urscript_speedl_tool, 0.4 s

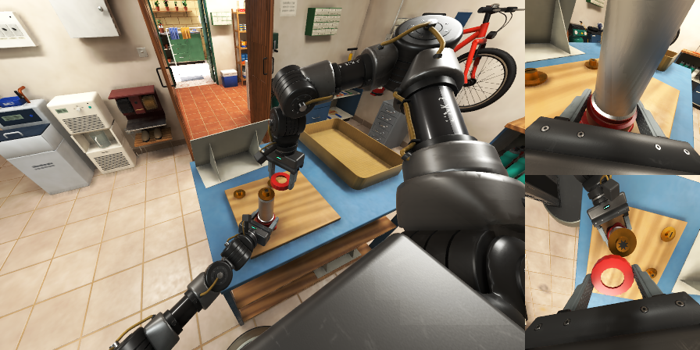R 61 417 418, 0 100 0, -76 0 64, 67. L 18 618 415, 48 25 84, 87 0 -50, 73. Base. Camera 1507, 0 69 73, 100 0 0

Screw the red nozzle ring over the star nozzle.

speedl(in_tool([0.078, 0.065, 0.039, 0.02, 0.00, -1.07]), a=5) # right
rq_move(122) # right
speedl(in_tool([0.000, 0.000, 0.000, 0.00, 0.00, 0.00]), a=5) # left
rq_move(108) # left
set_base([0.000, 0.000, 0.000])
